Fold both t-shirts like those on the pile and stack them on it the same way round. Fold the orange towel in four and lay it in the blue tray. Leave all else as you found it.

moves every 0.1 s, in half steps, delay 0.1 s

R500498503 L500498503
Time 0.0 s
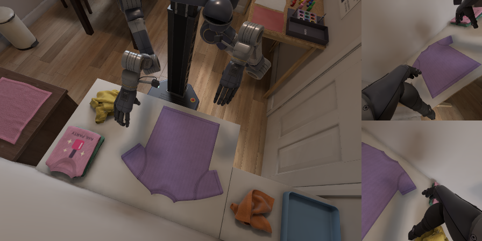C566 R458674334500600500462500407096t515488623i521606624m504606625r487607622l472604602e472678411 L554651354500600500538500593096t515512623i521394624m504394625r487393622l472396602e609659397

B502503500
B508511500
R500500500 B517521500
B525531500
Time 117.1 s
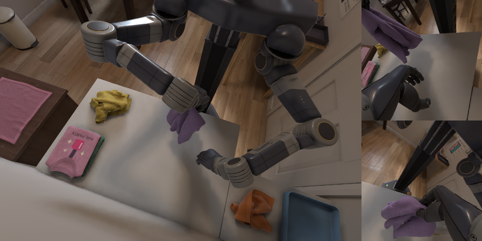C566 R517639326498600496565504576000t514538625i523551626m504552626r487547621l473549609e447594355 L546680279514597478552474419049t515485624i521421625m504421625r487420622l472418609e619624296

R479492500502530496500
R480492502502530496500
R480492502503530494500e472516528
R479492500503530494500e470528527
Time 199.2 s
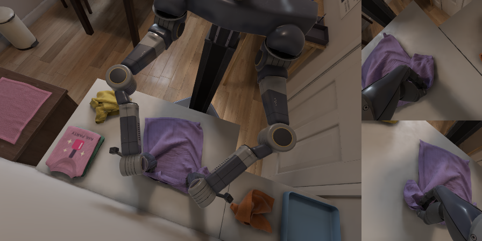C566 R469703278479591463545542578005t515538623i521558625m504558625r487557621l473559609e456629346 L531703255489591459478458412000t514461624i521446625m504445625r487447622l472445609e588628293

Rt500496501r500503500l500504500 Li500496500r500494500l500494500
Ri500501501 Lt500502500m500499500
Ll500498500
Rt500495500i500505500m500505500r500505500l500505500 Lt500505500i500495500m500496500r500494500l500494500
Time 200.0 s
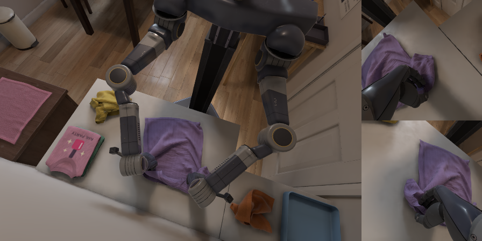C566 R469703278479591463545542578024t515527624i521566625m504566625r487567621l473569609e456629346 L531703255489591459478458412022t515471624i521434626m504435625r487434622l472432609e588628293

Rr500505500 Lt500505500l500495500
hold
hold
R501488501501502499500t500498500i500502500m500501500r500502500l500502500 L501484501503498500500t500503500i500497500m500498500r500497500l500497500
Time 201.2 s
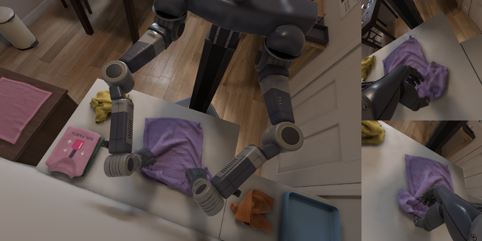C566 R469688284482596479565528571042t514518624i521576625m504576625r487576622l473578609e452624348 L531688263501596472509472404042t515482624i521424626m504424625r487424622l472422609e592623292

R500484557506522492500e454506542 L500486565510472502500i500499500
R503488562506522492500t501498500i500502500m500502500r500502500l500502500e454512547 L501488569508470500500t500502500i500499500m500498500r500498500l500498500
R503490565507522493500e457512550 L499490574508470503500i500499500m500499500l500499500
R503490562507522493500t500498500i500502500m500502500r500502500l499502500e462514551 L501490575508470503500t500502500i500498500m500498500r500498500l500498500
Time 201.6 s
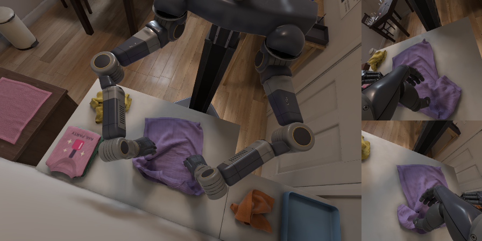C566 R469685297484598486577521560046t515516624i521578625m504578625r487578622l473580609e441626359 L531685278504598479530478407046t515484624i521423626m504422625r487422622l472420609e602625293

R503492560506524492500e465514551 L501494575510470502500m500499500l500499500
R504494558506524492500t500498500l500501500 L501496572510470502500t500502500i500498500m500499500l500499500
R505498553506522492500r500501500 L501498567510470502500i500499500m500499500l500499500
R506500548505522493500 L500498562508470503500
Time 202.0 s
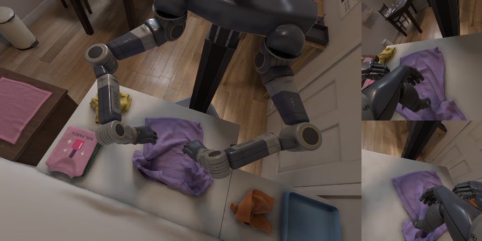C566 R470684310488599493588514546049t515514624i521579625m504579625r487579621l473582609e433629370 L531684293507599487550485415049t515485624i521421626m504421625r487421622l472419609e611629295

R508500544503524494500 L499500561507470505500
R508500544502524493500i500501500m500501500e481514553 L501500561504470504500r500499500
R508502544502524493500e482514554 L501502561504470504500
R506504546500524494500e485516557 L500504559505470506500
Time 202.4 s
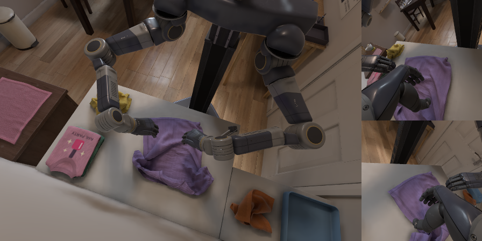C566 R472684320491600496595509529050t515514624i521579625m504580625r487580621l473582609e429633382 L530685307506599492569490428050t515486624i521421626m504421625r487420622l472418609e619633298

R506506546500524494500 L500506559505470506500
R508506544502522493500r500501500l500501500 L499506561504470507500t500501500i500499500l500499500e530510516
R508508541502522493500 L499508561503470506500
R508510541502524493500 L501510561504470504500
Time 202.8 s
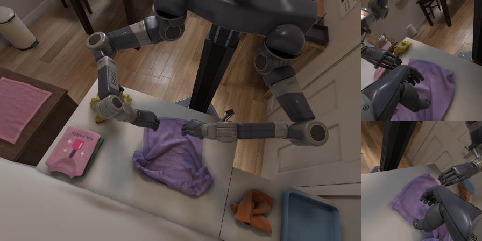C566 R473686329496600498599504512050t515514624i521580625m504580625r487580621l473583609e427637395 L530686320503600496584495446051t515486624i521420626m504421625r487420622l472417609e625636302

R509512543502524493500 L500512562505470506500
R509512543500524494500t500499500 L499514564505470506500m500499500r500499500
R511514542500524494500e507518561 L500516562504470504500
R510512534500520494500 L499512552504474504500
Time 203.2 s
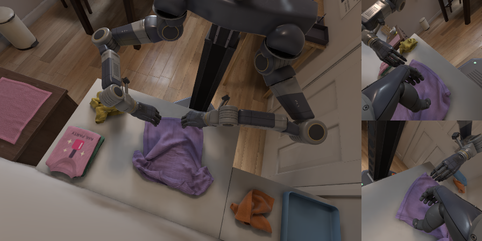C566 R475689338500600499600500493051t515514624i521580625m504580625r487581621l473583609e428642410 L529689333500600499594500466051t515486624i521420626m504420625r487419622l472417609e628641305

R506506519 L499506528503486503500
R503502506501502499500
hold
hold
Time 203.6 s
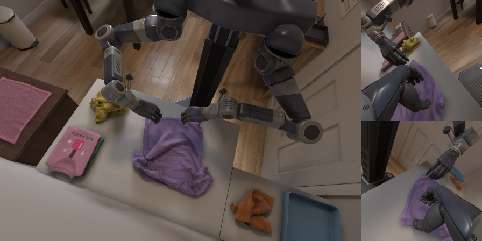C566 R476690340502600500599498489051t515513624i521580625m504580625r487581621l473583609e428643413 L529690337498600501596502472052t515486624i521420626m504420625r487419622l472417609e628644307

hold
R503518506 L504518504
R504538507 L506538503
R504546507 L506546503e509514513
